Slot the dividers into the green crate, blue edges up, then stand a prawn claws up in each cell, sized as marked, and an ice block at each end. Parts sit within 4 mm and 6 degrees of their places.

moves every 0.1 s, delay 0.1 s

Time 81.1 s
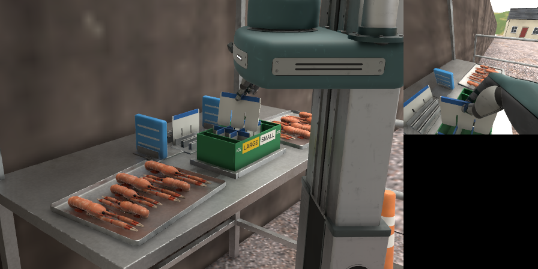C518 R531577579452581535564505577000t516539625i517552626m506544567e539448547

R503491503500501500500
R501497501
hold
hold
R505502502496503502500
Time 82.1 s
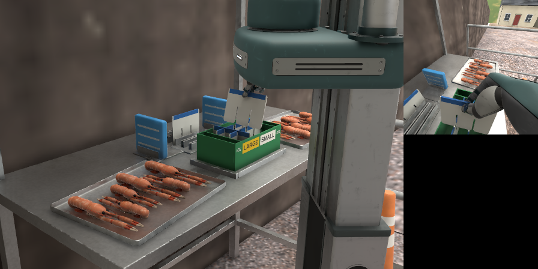C518 R537578582451582531572517567000t516539625i517552626m506544567e543444544

R501506498
R499505497501499499500
R495503494503497498500
R492500491504495497500
R491499490504494497500
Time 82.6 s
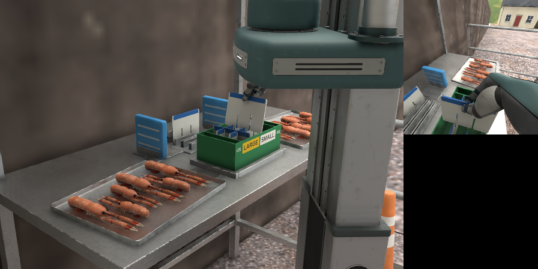C518 R535580579452582531569513571000t516539625i517552626m506544567e543447546

R491499491504494497500
R492500494503496498500
R494500500502497499500
R495500504
R496500506
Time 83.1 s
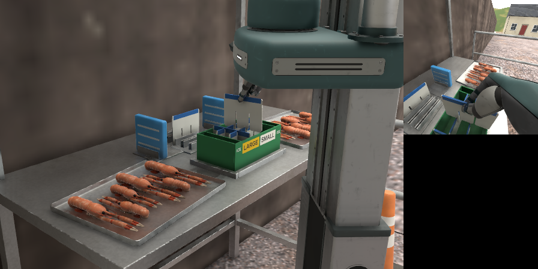C518 R532580577453582532565508576000t516538625i517552626m506544567e540448547

R498499504500499500500
R499499502
hold
hold
R500500499500501501500
R500501499501502502500
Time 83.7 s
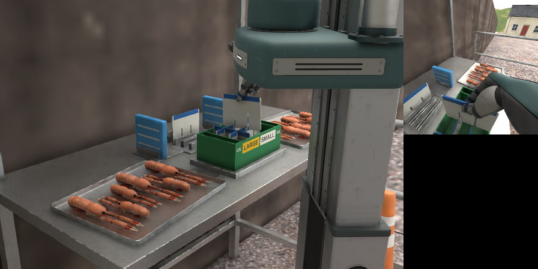C518 R531580579453582531564507576000t516538625i517552626m506544567e540448547

R501501499501503503500
R501501500501503503500
R500502500500502502500
R500504500500501501500
R500506499500501501500
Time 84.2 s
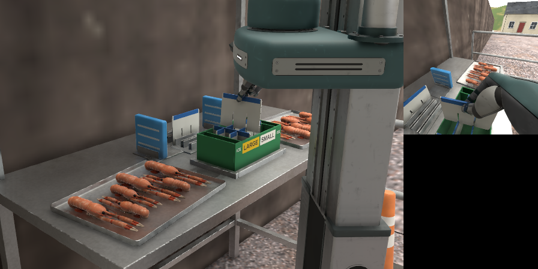C518 R531580579451580534567509574000t516539625i517552626m506544567e540450548

R500508500
R500511500
R500514500
R500515500
R500515500
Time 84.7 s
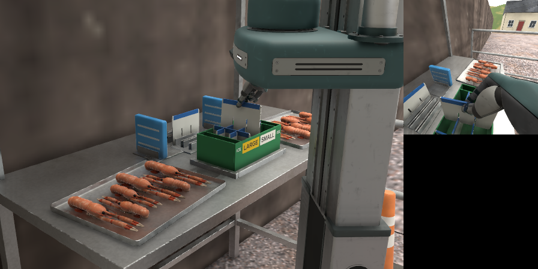C518 R531586578451580535567510573000t516539625i517552626m506544567e540457552

R500509500
hold
hold
hold
hold
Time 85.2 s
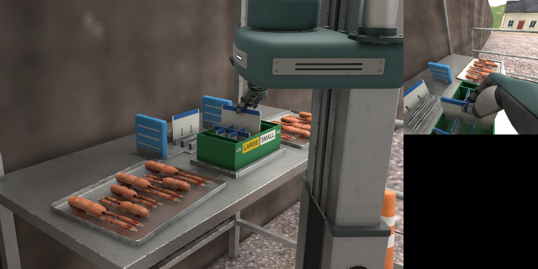C518 R531589578451580535567510573000t516539625i517552626m506544567e540460553

R501501501499500500500
R502501501498501501500
R502501501498502501500
R501502502498501501500
R501502502498501501500
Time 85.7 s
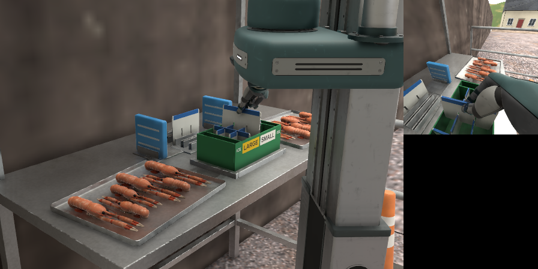C518 R532590579450580534568512572000t516538625i517552626m506544567e540459552

R501502502498501501500
R501504501
R501505500
R500506499
R499506499
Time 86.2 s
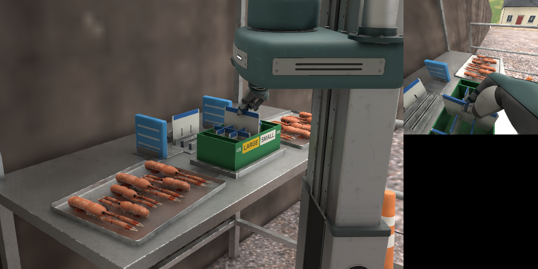C518 R532592579450580533569514571000t516538625i517552626m506544567e541460553

R498507499
R498507498
hold
hold
hold
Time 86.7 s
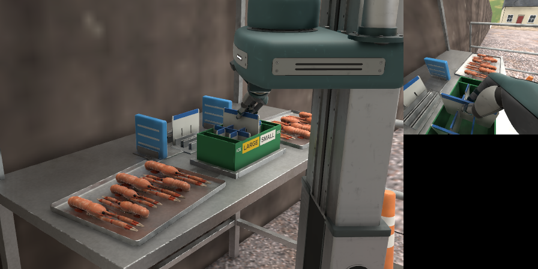C518 R532594579450580532569515571000t517538625i517552626m506544567e540463554

hold
R499502499
R499502498
R499504498
R499505499
R499507499
R499509499
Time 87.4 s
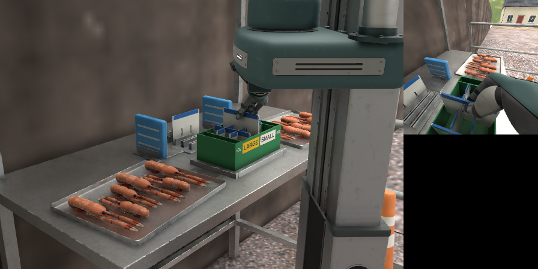C518 R531595579450580533569514571000t517539625i517553626m506544566e540464554

R499510499
R499499499t499506498i501495498
hold
hold
R499500500501500500500
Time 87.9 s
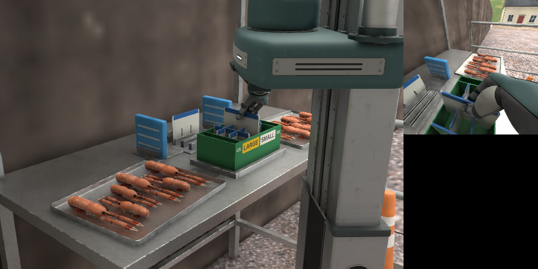C518 R532595578450580532569515571000t516538625i517552626m506544566e540463554

hold
hold
R499495500t500504498
R499489500
R499486500
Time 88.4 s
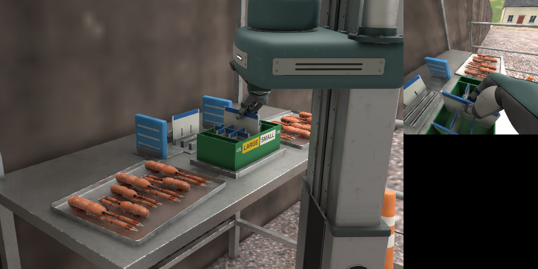C518 R531593578450580532569514571000t516538624i517552626m506544567e540461553

R499485499
R499481500
R499476501
R500473501
R501474503t501506499i500496499m500500501
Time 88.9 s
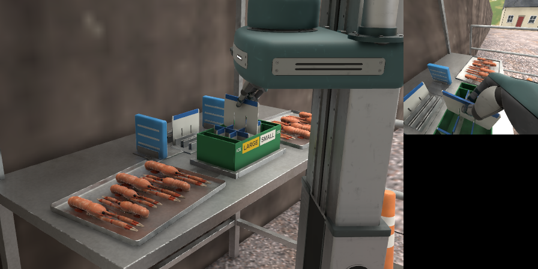C518 R531581578450580532569514571000t516537624i517552625m506544567e540449547

R504482517
R508491531501501499500
R512497539501502499500
R513499541501502499500
R513500540
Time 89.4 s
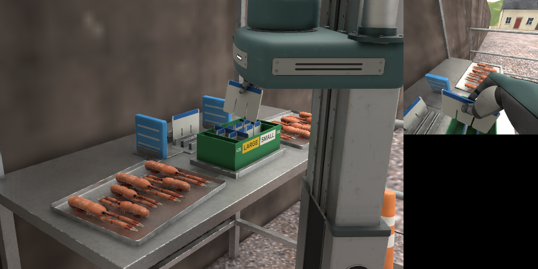C518 R536576594451580534570513570000t516538625i516553626m506544568e542445544

R512502536501501499500i501494498
R509507525
R506511514
R503508505
R502503501501500500500
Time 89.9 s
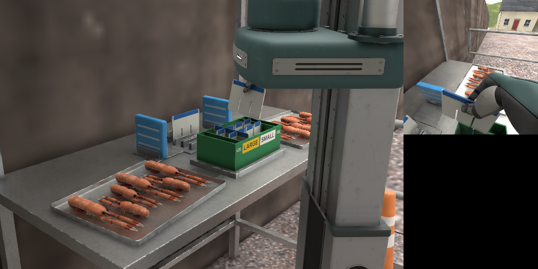C518 R539580606453581535571511569000t516538625i516552626m506544568e544450547

R501500499
hold
R500500500
hold
R500500500500499499500
R501500501500497497500
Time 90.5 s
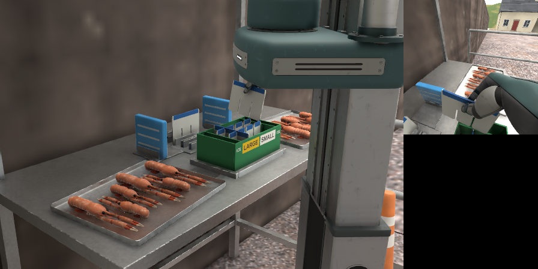C518 R540580606453581536571510570000t516538625i516552626m506544568e544450548

R501501502499495495500
R501501503499495495500
R501501503500495495500
R501501502500495495500
R501502502499496496500
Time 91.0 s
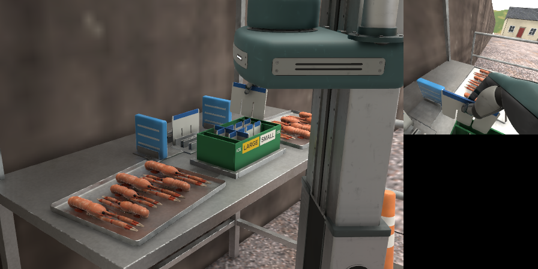C518 R541581607458585531565505576000t516538625i516552626m506544568e545450548

R500503501499497497500
R500505500
R500506500
R500506500
R500506500
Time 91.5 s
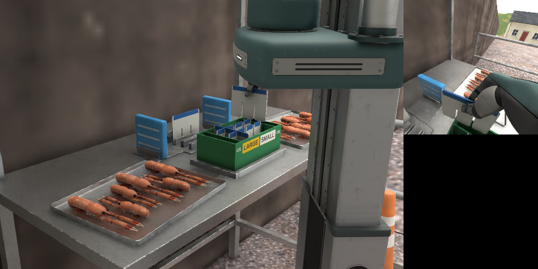C518 R541583607459587529563504577000t516538625i516552626m506544568e545452549

R500506500
R500506500
R500505500
hold
hold
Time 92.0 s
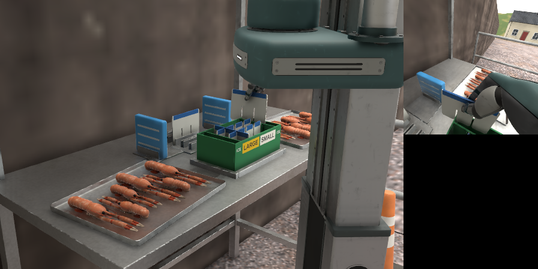C518 R541586608459587529563504577000t516538625i517552626m506544568e545455550

hold
R500501499
R500503499
R499505499
R499505500
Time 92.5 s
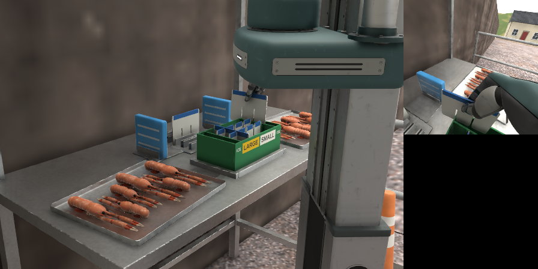C518 R541587607459587529563504577000t516538625i517552626m506544568e545456551

R500505500
R500505499
R500505499
R500505500
R500505500
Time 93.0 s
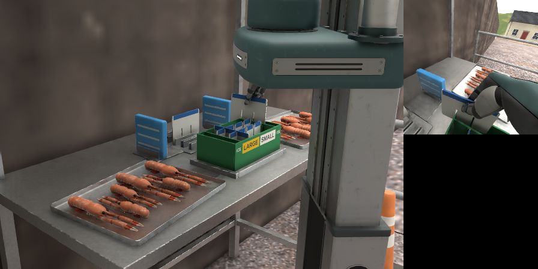C518 R540590607459587529563504577000t516538625i516552626m506544568e545458552

R500506499
R500506499
R500505500
R500505500
R500505500
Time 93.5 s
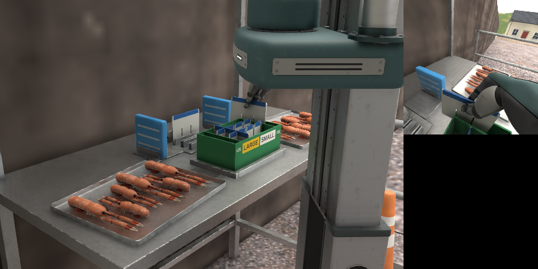C518 R540593607459587529563504577000t516538625i517552626m506544568e545461553

R500505500
R500506500
R500506500
R500505500
R500504499
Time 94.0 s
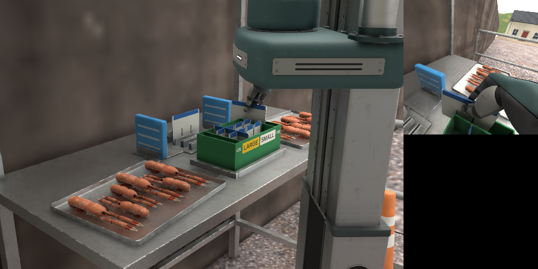C518 R540596607459587529563504577000t516538625i517552626m506544568e545464554

hold
hold
Rt501504499i501496499m500500499
Rt500501500i500499500m500500499
Rt500499500i500501500m500500501
Rt500497500i500503500m500500501
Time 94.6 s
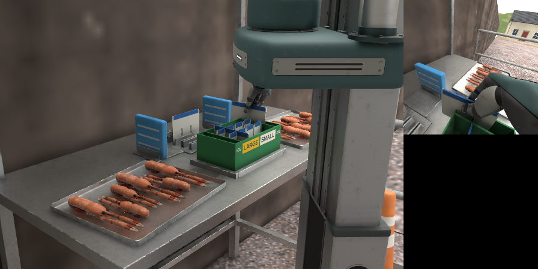C518 R540596607459587529563504577000t517537625i517553626m506544567e545464554

Rt500495500i499508501
Rt499492499i498516500m500500503
Rm500500504
Rt499498499i499506498m500500504
Rt499501500i500500499
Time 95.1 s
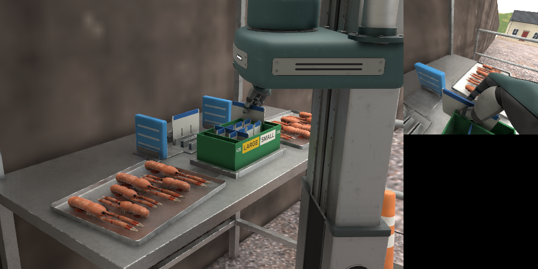C518 R540597607459587529563504577010t516529624i515564626m506544572e545465554

Rm500500502
R500498500i500499500
R500488500
R499478498501500500500
R494477488502500501500
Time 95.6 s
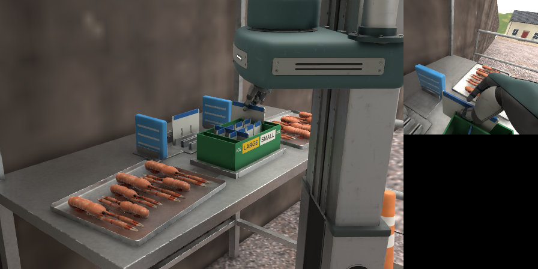C518 R540592607459586529563503577008t515531624i515563625m506544574e545460553

R489483476504501503500
R485494466506502505500
R482503459508503507500
R480508456508502508500
R480509455508501508500
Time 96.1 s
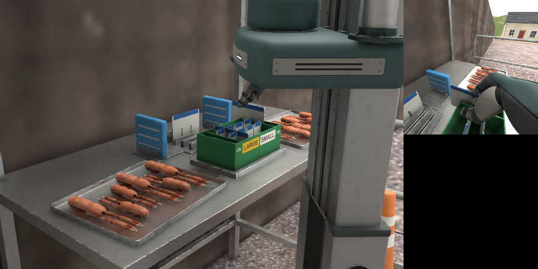C518 R532589589453578540566501575008t515531624i515563625m506544574e541461553

R480508456508501508500
R482508459507500508500
R485507467506500506500
R488505476504499505500
R493502486502499503500
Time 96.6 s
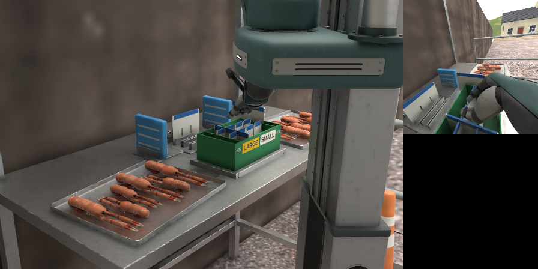C518 R524591570444567549566500575008t515531624i515563625m506544574e534478558

R497501495
hold
hold
R499510503496497495500
R499519505493494491500
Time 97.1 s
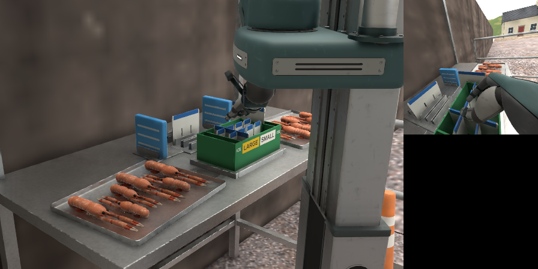C518 R523593569445569547564500577008t515531624i515563625m506544574e533479558

R499521504494494492500
R499519502496496495500
R500517501
R501515501499500499500
R501509500
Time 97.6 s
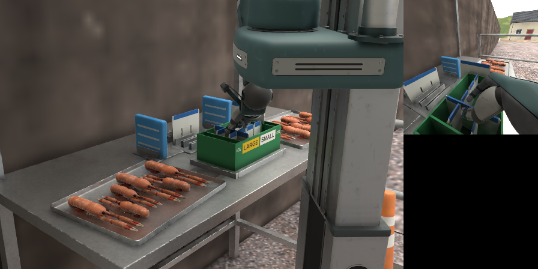C518 R523604570448576539560500580008t515531624i515563625m506544574e533484559

hold
Rt500505500i500495500
hold
Rt500505500i500495500m500500501
Rt500505500i501495500
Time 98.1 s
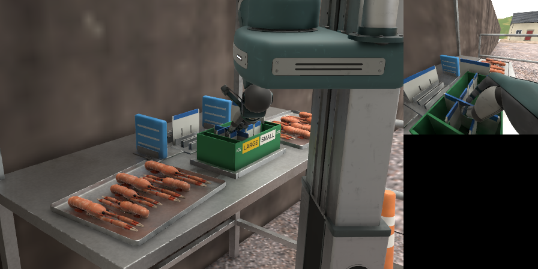C518 R524604570449577539560499580001t515535624i516559625m506544574e533484559

Rt500505500i501495500
Rt500505500i501495500
Rt500501500i500495500
Rt500504498i500496498m500500499
Rt500505498m500500497
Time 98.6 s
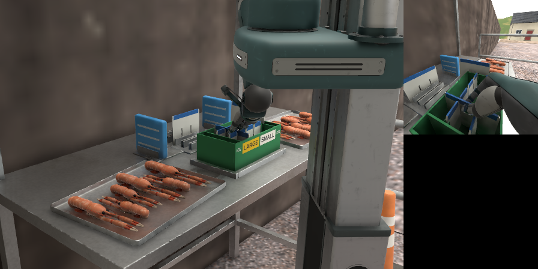C518 R524604570449577539560499580000t515538625i516553626m506543574e533484559

Rt501508498i501495498
Rm500500497
Rt500507498m501500497
Rm501500497
R498497500
R498491500m500500497
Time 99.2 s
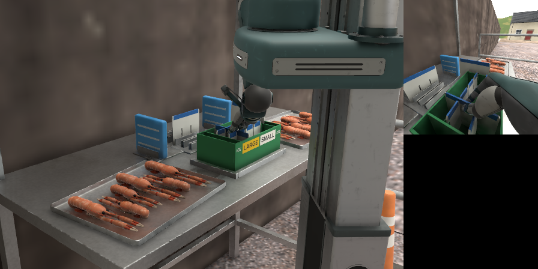C518 R523604570449577539560500580000t515539625i516553625m507544569e533484559

R499485500m500500498
R499482500m500500499
R499477500500500500500t501505499
R499471501
R500465500
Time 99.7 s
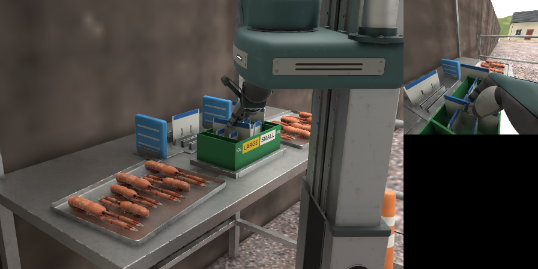C518 R523595570448577538560500580000t515539625i516553626m507544567e533472557

R500463500
R499463501
R499464504
R499473515
R498487532
